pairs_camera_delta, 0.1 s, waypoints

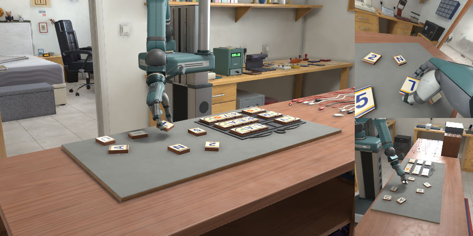R -39 18 1153, 32 94 13, -40 26 -88, 34, tips 15 12 125, 16 77 125, 7 44 63. Base. Camera 384, -1 -96 -27

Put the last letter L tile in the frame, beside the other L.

position x=+6 y=-10 z=+10 rotation rx=+5.1 ry=-10.2 rz=+3.9 grip=-15 thumb thumb_x=+1 thumb_y=+21 thumb_z=-3 index index_x=+2 index_y=-21 index_z=-4 middle middle_x=+0 middle_y=+0 middle_z=+0 | base forward=+0 left=+0 turn_left=+0.0
